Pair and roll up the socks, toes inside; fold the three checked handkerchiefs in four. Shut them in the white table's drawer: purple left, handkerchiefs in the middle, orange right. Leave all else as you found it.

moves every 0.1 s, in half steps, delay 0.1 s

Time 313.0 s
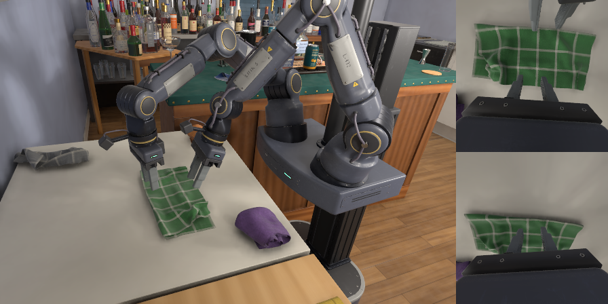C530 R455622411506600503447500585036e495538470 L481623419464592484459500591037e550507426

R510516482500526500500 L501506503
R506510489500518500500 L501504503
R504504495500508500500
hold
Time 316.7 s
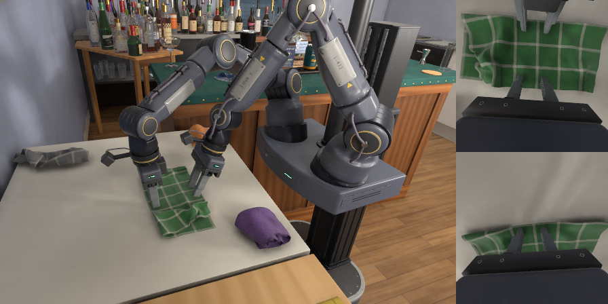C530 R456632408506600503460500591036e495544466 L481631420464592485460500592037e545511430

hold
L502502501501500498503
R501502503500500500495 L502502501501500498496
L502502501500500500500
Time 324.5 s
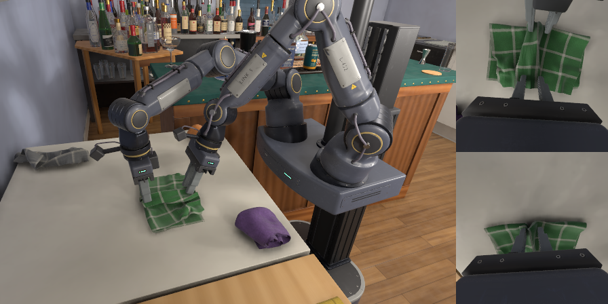C530 R452626405507600503460500592024e495547464 L478626415464592485460499591024e547509424

R492452523499500502500 L527456490500500500500
R483454543499500504500 L541458480503500499500
R482470559497500508500 L542474470501500496500
R488486572496500513500 L541490461502500494500
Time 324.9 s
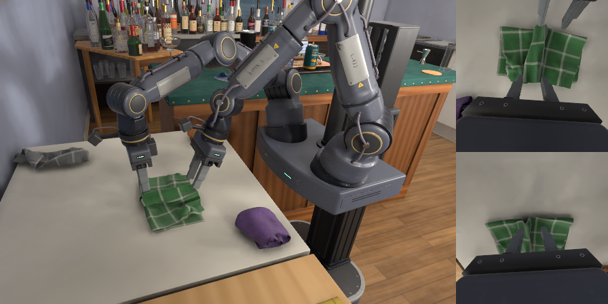C530 R449617411505600502460500592038e495537471 L484617411465592485460499592038e557503417

R502496575492500516500 L536498457502500494500
R519498568492500518500 L532500456502500494500
R542502552491500520500e534430556 L524502460
R559508537490500522500 L517504468
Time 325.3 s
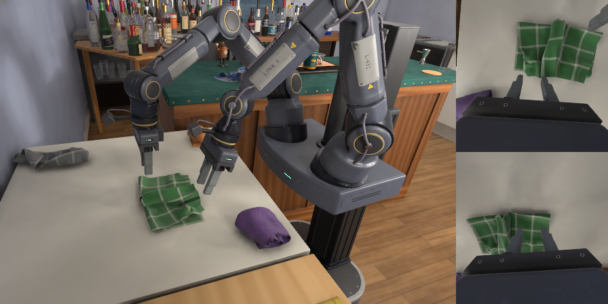C530 R450616425494600497460500592038e499524482 L490617403468594486460500592038e561502411

R568516529490500522500 L512508477
R570520524492500518500 L510510484
R569522521492500516500 L506510489
R567522520495500515500 L505510491
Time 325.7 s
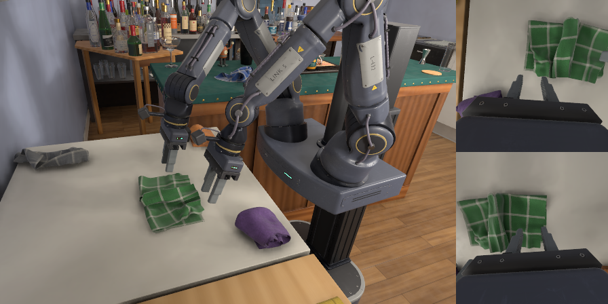C530 R465620432477597489460500591038e512510488 L493619397469594486460500592038e561503407

R556518517496500511500 L504508495
R537512510497500508500 L503506499
R520506504499500504500
R508502503499500502500
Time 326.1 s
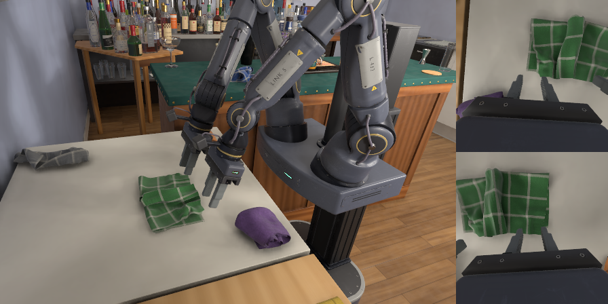C530 R474623435469594487460500591038e520507485 L494620396469594486460500592038e560503407

hold
hold
R497514489
R494530481
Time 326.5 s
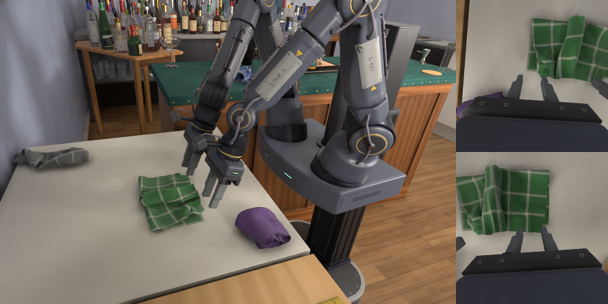C530 R475624435469594486460500591038e520508483 L494621396469594486460500592038e560503407

R496524486
hold
R502498501 L501498503
hold
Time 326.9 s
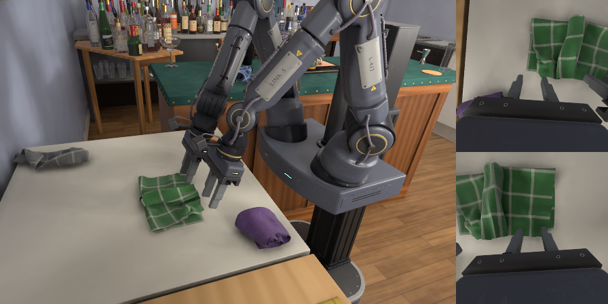C530 R474628432469594487460500592038e519510479 L494621396469594486460500592038e560503407

hold
R500500500
R502504501
R501508503
R501510503
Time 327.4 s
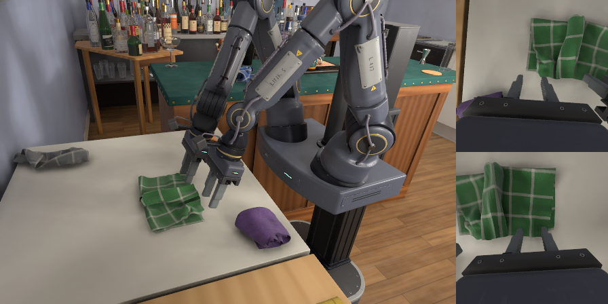C530 R474628432469594486460500592038e519510479 L494621396469594486460500592038e560503407

R502510501
R502510501
R502506501
R501504503
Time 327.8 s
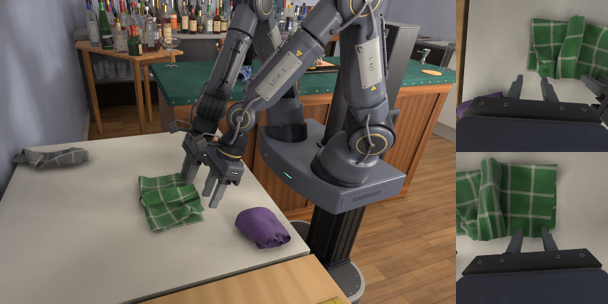C530 R474631432469594486460500591038e519512477 L494621396469594486460500592038e560503407

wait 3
R500502500500500500491
hold
hold
R501502503
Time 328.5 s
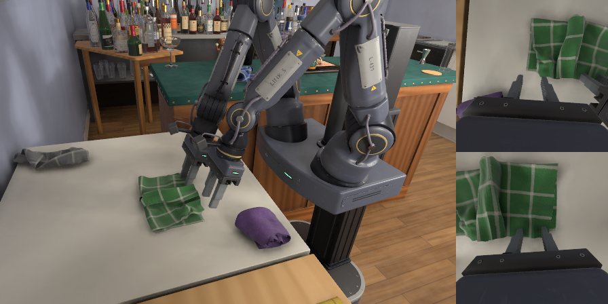C530 R474631432469594486459500591031e519512477 L494621396469594486460500592038e559503407

hold
R501502503500500500503
R501502503500500500496
hold
R501502503500500500496
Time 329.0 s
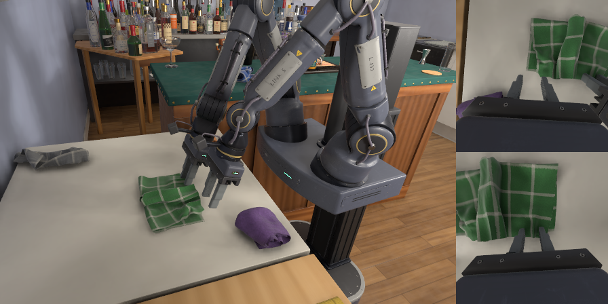C530 R474631432469594486459500591030e519512477 L494621396469594486460500592038e559503407

hold
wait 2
R502502501500502500492
hold
hold
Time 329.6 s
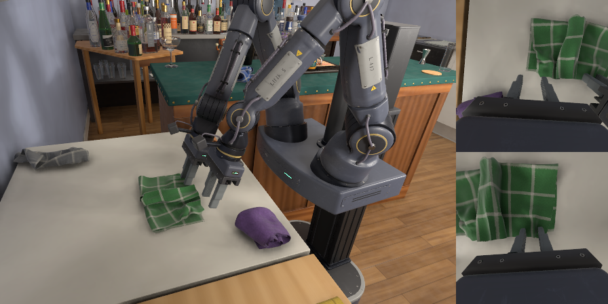C530 R474631432468594486460500592025e519512476 L494621396469594486460500592038e559503407

hold
R501502503500500500490
hold
R501502503500500500510
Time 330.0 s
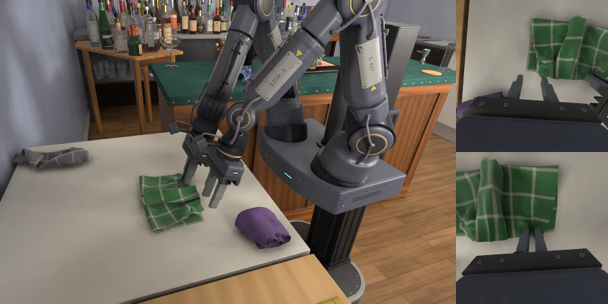C530 R474631432468594486460500592009e519512476 L494621396469594486460500592038e559503407

hold
hold
hold
hold
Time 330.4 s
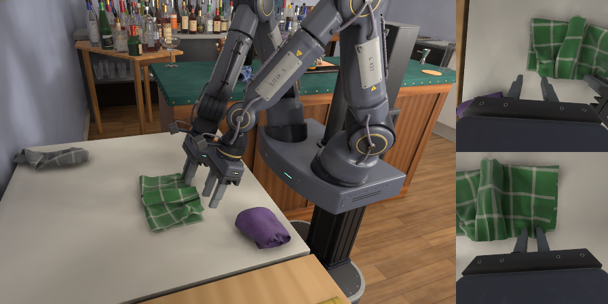C530 R474631432468594486460500592019e519512476 L494621396469594486460500592038e559503407

hold
R501502503501500498491
R501502503501500498491
R501502503500500500490
hold
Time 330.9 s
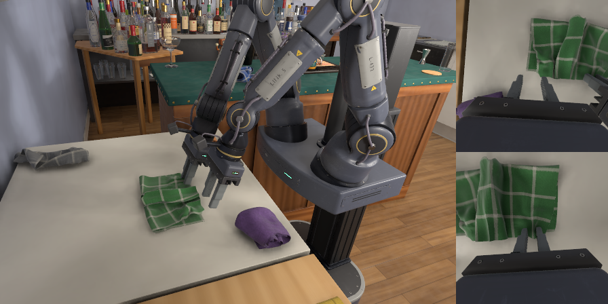C530 R474631432469594486460500592011e519512477 L494621396469594486460500592038e559503407

R502500501500500500504
hold
hold
hold
hold
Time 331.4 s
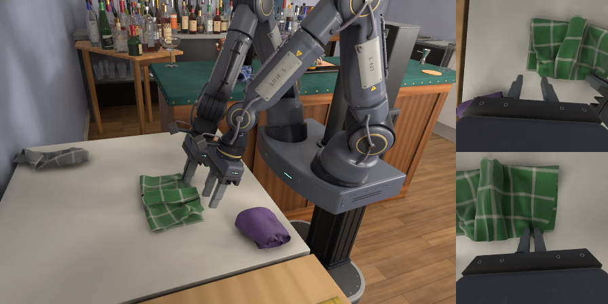C530 R474631432469594486460500591012e519512477 L494621396469594486460500592038e559503407

hold
R501502503500500500495
hold
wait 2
R500502500500500500495
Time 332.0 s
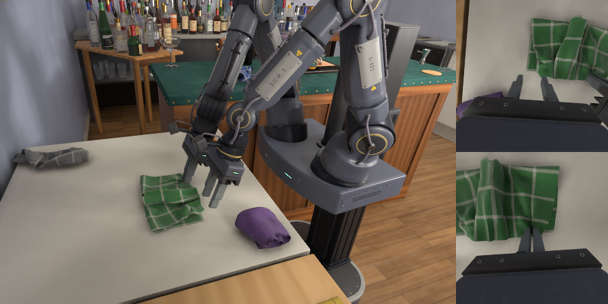C530 R474631432469594486460500591005e519512477 L494621396469594486460500592038e559503407

hold
hold
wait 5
R499494508 L499500502
R497486516 L496500505
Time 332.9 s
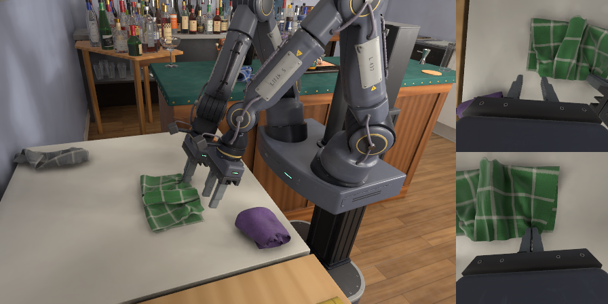C530 R474631432469594487460500591002e519512477 L494621396469594486460500592038e559503407

R492480523 L493502508
R492478531 L492504512
R490484537 L488508517
R489492540 L487510521
